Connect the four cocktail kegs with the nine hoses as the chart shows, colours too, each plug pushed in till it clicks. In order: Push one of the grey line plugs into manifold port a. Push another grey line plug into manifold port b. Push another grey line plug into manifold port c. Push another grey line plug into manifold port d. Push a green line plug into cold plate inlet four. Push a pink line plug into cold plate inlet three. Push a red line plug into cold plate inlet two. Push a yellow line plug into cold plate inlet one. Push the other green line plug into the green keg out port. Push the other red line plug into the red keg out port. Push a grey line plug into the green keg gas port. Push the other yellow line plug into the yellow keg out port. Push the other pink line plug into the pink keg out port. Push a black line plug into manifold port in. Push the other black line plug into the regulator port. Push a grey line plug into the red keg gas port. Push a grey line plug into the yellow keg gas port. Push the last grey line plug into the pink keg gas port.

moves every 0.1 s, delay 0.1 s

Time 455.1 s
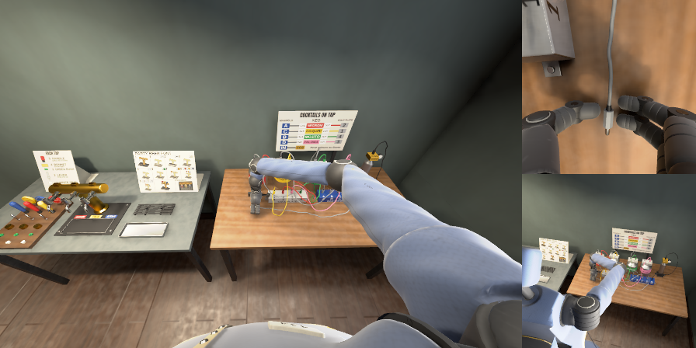C545 R494747418500600500489500401022t500477658i515521660m485521660e579617364

Rt500503500i500496500m500496500
Ri500496500m500496500
Rt500503500i500496500m500496500
Rt500504501i500496501m500496501
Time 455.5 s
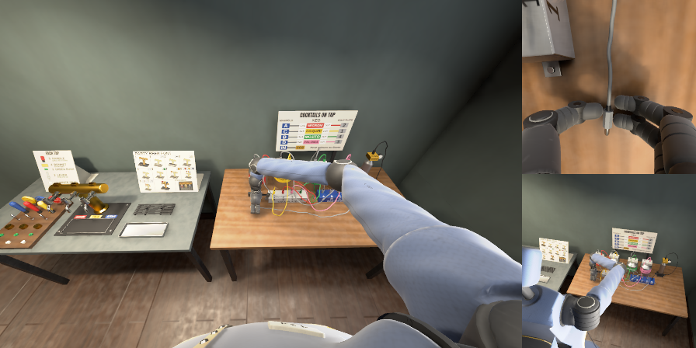C545 R494747418500600500489500401015t500479658i515517660m485517659e579617364

Rt500499501i500496501m500501501
Rt500498500i500495500
Ri500495500
Ri500495500
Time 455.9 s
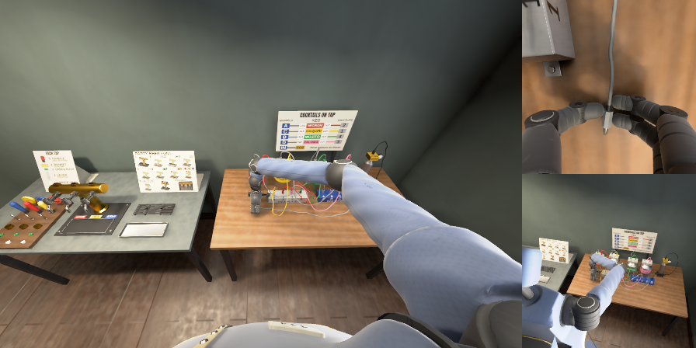C545 R494747418500600500489500401011t500480659i515512660m485516660e579617364

Ri500495500
Ri500495500
Ri500495500
Ri500495500
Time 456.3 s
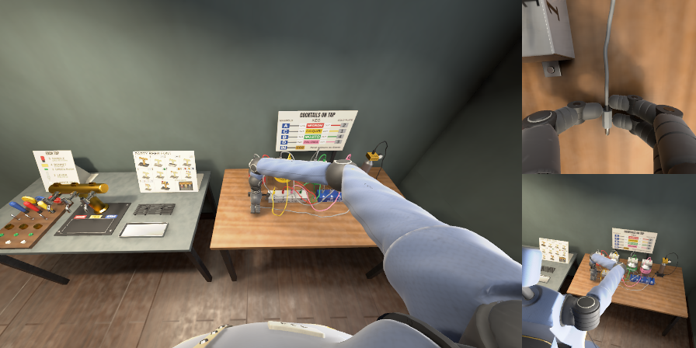C545 R494747418500600500489500401011t500479658i515508660m485516660e579617364

Rt500508497i500495497m500495498
Rt500515493i500491494m500490495
R500499499t500519490i500488491m500486492
R500493499m500486493
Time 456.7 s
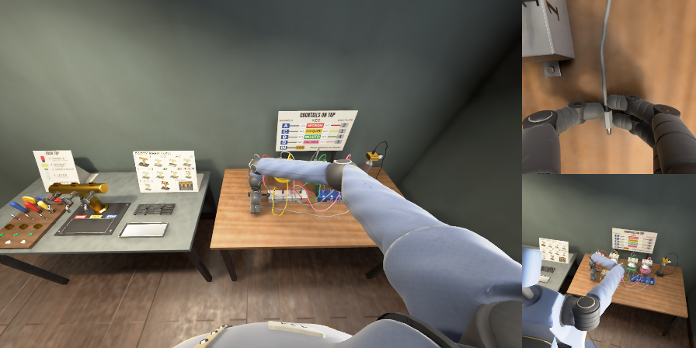C545 R494747418500600500489500401007t500481658i515506660m485516660e578617364

R499486499t500514492i500489493m500487494
R499480499t500511495i500491495m500490496
R499479499
R499486499t500513494i500489494m500488495
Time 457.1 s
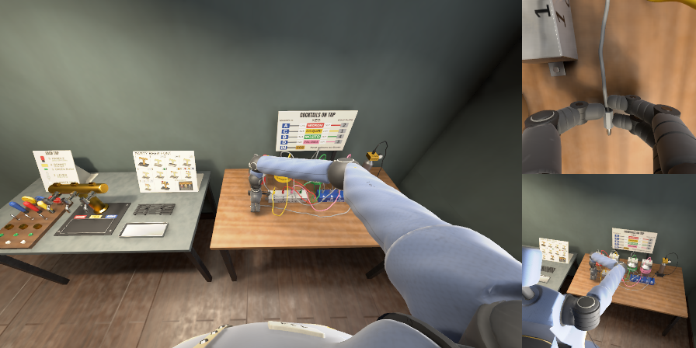C545 R495742417500600500489500401006t500483658i515506660m485516660e581615365

R499494499t500515492i500487492m500486493
Rt500516490i500486491m500485492
Rt500516491m500484492
hold
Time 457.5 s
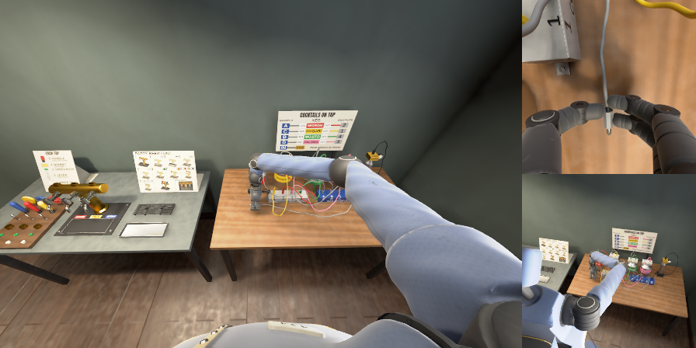C545 R494739417500600500489500401006t500483658i515506660m485516660e581614365

Rt500516491
hold
hold
R500499488501499501500
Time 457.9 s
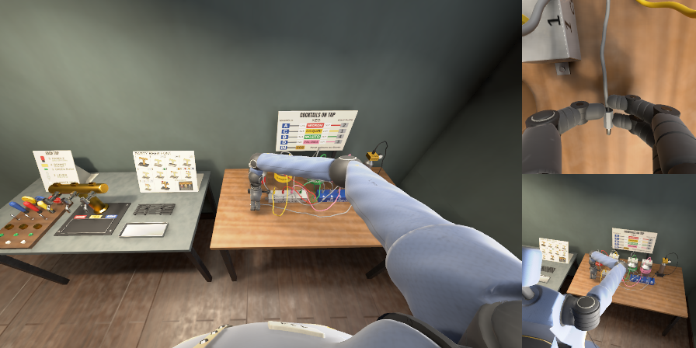C545 R494739417500600500489500401005t500483658i515506660m485515660e581614365

R501500475
R503501463500500502500
R503500455500500503500e529508489
R505501450500500504500e534508487
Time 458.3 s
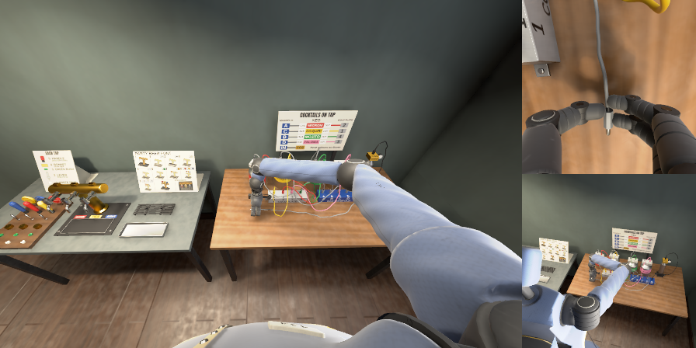C545 R495739408498600501490500401005t500483658i515506660m485515660e589616363

R506500448500500505500
R509497446500500505500
R511494447500500505500
R515487452500500505500
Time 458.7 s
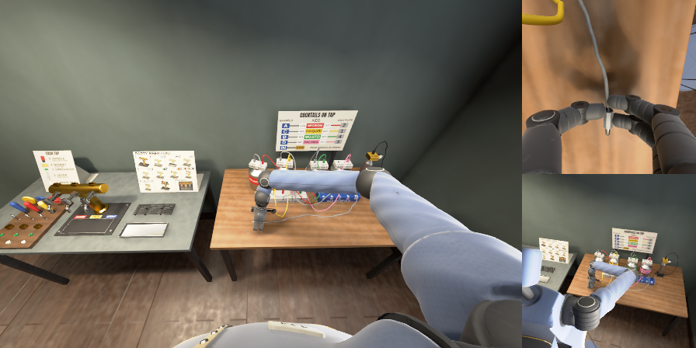C545 R499739383491600502490501401004t500484658i515506660m485515660e605620357

R519478457499500505500
R522466469499500505500
R524459480499500505500
R524454488500500505500e542474487
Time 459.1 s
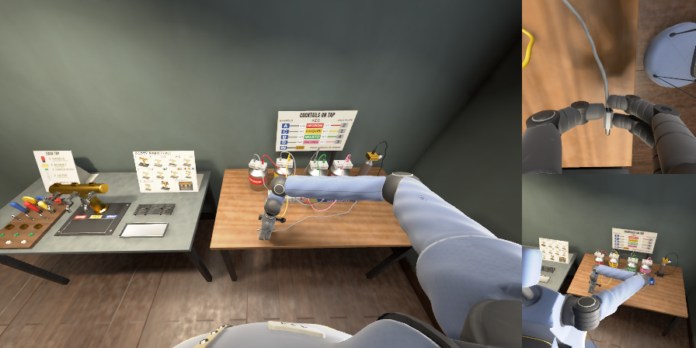C545 R507728367484599503489501401004t500484658i515506660m485515660e623618349

R524452493500500504500e540471488
R522452497499500504500e536472487
R521454499499500504500e534473486
R518460499499499503500
